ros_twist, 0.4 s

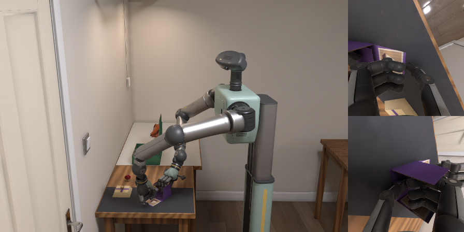R 447 2 18, 47 50 -73, 50 53 69, 0, tips 0 3 144, 23 11 108, 0 12 109, -23 11 108. L 547 107 22, -17 -17 -97, 67 70 -24, 0, tips 0 6 148, 23 -11 108, 0 -11 108, -23 -11 108. Base. Camera 568 1810 1073, -9 -95 -31, -99 10 0

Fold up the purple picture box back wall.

right_twist: {linear: {x: 0.001, y: 0.000, z: -0.001}, angular: {x: 0.00, y: 0.00, z: 0.00}}
right_gripper: {position: 0.000}
right_thumb: {thumb_x: 0.000, thumb_y: -0.008, thumb_z: 0.005}
right_index: {index_x: 0.000, index_y: 0.000, index_z: 0.000}
right_middle: {middle_x: 0.000, middle_y: 0.000, middle_z: 0.000}
right_ring: {ring_x: 0.000, ring_y: 0.000, ring_z: 0.000}
left_twist: {linear: {x: -0.013, y: -0.012, z: -0.005}, angular: {x: 0.02, y: -0.02, z: 0.02}}
left_gripper: {position: 0.000}
left_thumb: {thumb_x: 0.000, thumb_y: -0.021, thumb_z: -0.008}
left_index: {index_x: 0.000, index_y: 0.000, index_z: 0.000}
left_middle: {middle_x: 0.000, middle_y: 0.000, middle_z: 0.000}
left_ring: {ring_x: 0.000, ring_y: 0.000, ring_z: 0.000}
cmd_vel: {linear: {x: 0.000, y: 0.000}, angular: {z: 0.002}}
